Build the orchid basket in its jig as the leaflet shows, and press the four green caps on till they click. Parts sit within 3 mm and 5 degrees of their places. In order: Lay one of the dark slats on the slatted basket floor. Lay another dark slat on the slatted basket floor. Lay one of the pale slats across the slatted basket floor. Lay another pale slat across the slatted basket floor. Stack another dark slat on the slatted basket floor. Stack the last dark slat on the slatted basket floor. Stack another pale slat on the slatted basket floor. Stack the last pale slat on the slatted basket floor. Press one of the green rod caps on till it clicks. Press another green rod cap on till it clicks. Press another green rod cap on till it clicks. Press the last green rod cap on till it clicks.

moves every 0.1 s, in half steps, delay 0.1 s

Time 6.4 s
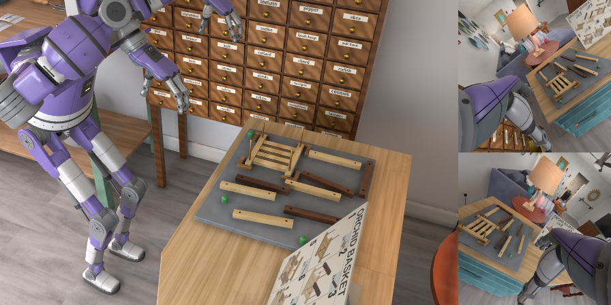C539 R466649485500600500591500458096t515488623i521606624m504606625r487607622e388638461 L495651581500600500409500542096t515512623i521394624m504394625r487393622e478631661

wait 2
Li501500500r500511501
Li502500500m501500500r500542494
Lm502500500r502564467
Li502500500r503553448
Lr503526454
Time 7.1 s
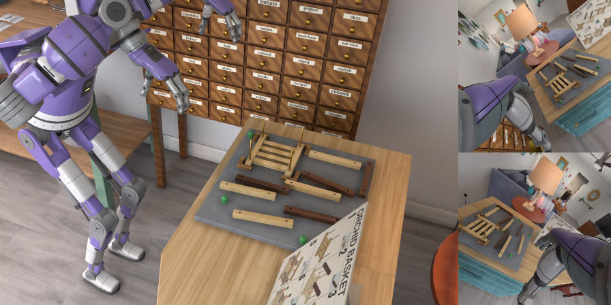C539 R466649485500600500591500458096t515488623i521606624m504606625r487607622e388638461 L495651581500600500409500542096t515512623i523394624m505394625r488448605e478631661

Lr501504475
Lr500500492
Lr500499496
R500494500 L500494500
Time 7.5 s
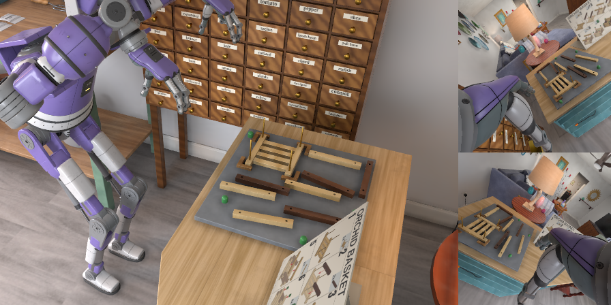C539 R466649485500600500591500458096t515488623i521606624m504606625r487607622e388638461 L495651581500600500409500542096t515512623i524395624m506394625r490460568e478631661

R498480500e508496500 L498480500e512504489
R496462501500500498500e511484501 L498464500500500498500e516500483
R498448500e509470504 L498450500e512486482
R499446502e510466508 L498446500e510482483
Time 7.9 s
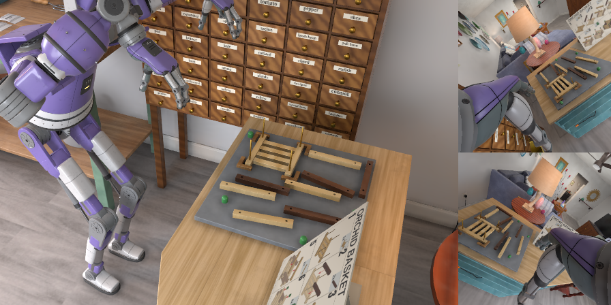C539 R465642486501600500591499458096t515488623i521606624m504606625r487607622e389634462 L495644581501600499409501542096t515512623i524395624m506394625r490459566e480629659

R499450502e506464507 L498450500500500498500e505478486
R500460500498500499500e498466507 L498460500e499472494
R500460500e496464507 L498462500e497472495
R498458500e494460508 L500460500e495470495
